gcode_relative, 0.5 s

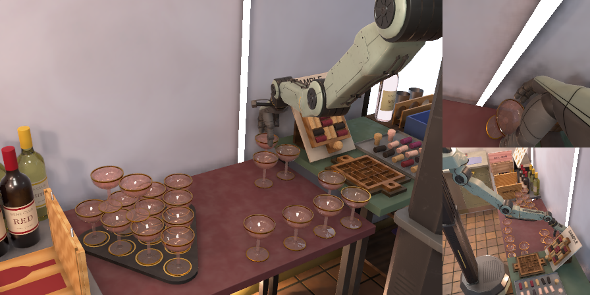R 797 -210 859, 0 0 -100, 92 -39 0, 94, tips 19 0 148, 31 112 150, 8 113 150, -13 48 79. Base. Camera -546 779 1638, 77 -45 -45, -50 -87 2

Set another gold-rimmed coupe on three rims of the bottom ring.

G91 G1 X-0.4 Y0.3 Z-8.6 A0.0 B0.0 C0.0 S65.2
M100 (thumb) 0.1 8.2 0.0
M100 (index) -0.1 -8.3 0.0
M100 (middle) 0.0 -8.3 0.1
